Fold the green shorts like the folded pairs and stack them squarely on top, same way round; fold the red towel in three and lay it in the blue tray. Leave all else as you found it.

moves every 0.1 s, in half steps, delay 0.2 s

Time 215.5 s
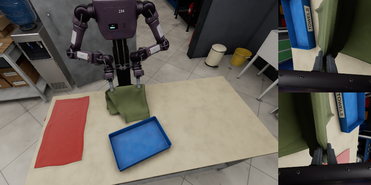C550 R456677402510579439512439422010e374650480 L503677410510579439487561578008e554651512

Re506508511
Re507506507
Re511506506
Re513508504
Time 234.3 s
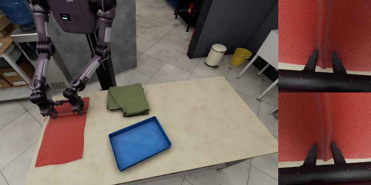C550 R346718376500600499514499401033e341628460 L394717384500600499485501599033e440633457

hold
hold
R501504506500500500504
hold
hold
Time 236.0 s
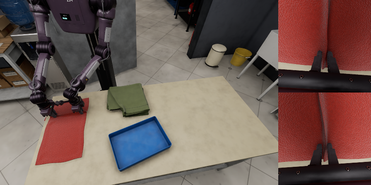C550 R347717376500600500514500401013e341627460 L394717384500600500485500599013e439633457

L503506506
hold
hold
L503506506502500498490
hold
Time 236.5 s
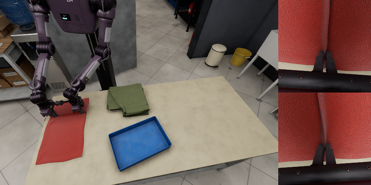C550 R347717376500600499514499401005e341628460 L394717384499600499485500599006e440633457

hold
L503506506500500500500
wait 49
R499494506500500500500 L503494506
R499482506498500498500 L503484506498500498500
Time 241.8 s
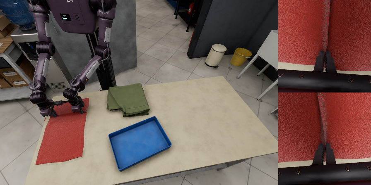C550 R347717376500600499514499401005e341628460 L394717384500600500485500599004e440633457

R499472504496500499500 L503474504494500499500
R499466504494500499500 L502466502494500499500
R501464506494500499500 L502464502494500499500
R501462504494500499500 L502462500494500499500
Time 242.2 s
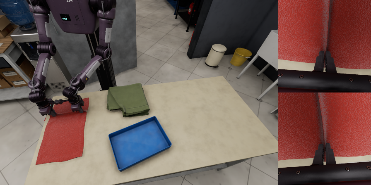C550 R346714376500600497514497401005e340630464 L394714384500600498485502599004e441634459

R500460500494500499500 L502460500494500499500
R500460500494500499500 L502460500493502497500
R500456500494502499500 L502458500491502497500
R500452502492502499500 L502454498492500499500
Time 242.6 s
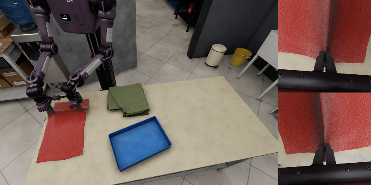C550 R346705377501600492514492401005e340633470 L394705384501600492486508599004e446636462

R501450504492502499500 L504452499492500499500
R502450502492502499500 L502450500491502497500
R502450500492500499500 L502448500489502498500
R502448500490502500500 L502446498490502500500
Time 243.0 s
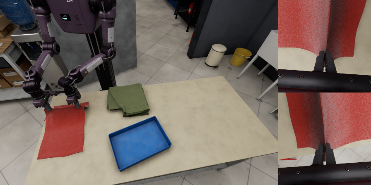C550 R346694377502599486513486402005e342635475 L395695383502599486487514598004e450636462

R502446502490502500500 L502446498490502500500
R502444502490502500500 L502444498489502498500
R502442500490502500500 L504444497489502498500
R502442500490502500500 L501442496490502500500
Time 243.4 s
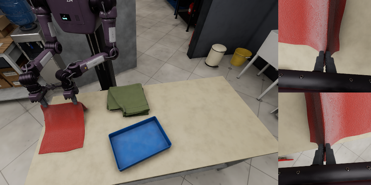C550 R347684377502598479512479403005e343636478 L395684382502598480488521597004e454636461

R504442499490504500500 L501442496490504500500
R504442501489504498500 L504442497490504500500
R506442501490504500500 L507442495488504500500
R508442501490504500500 L507440493488504500500
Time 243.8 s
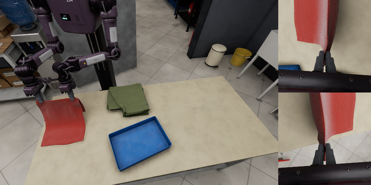C550 R347671376502596471510471405005e345636480 L395671381502596472490528595004e458636459

R508442501490504500500 L507442493488506498500
R508442501488506500500 L509442492489506498500
R508442501488506500500 L511442490490506500500
R511444502490506500500 L511444490488506500500
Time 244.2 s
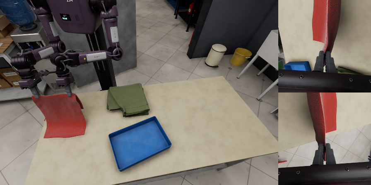C550 R349657376502593463506463407005e348636481 L397657379502593463494537593004e462634455

R512446502490506500500e487498496 L511446490488506500500
R512446500490508500500e483498495 L512448488488508500500
R512448502490508500500e486498490 L512448488490508500500
R511450502490506502500e486498488 L512450488490506500500
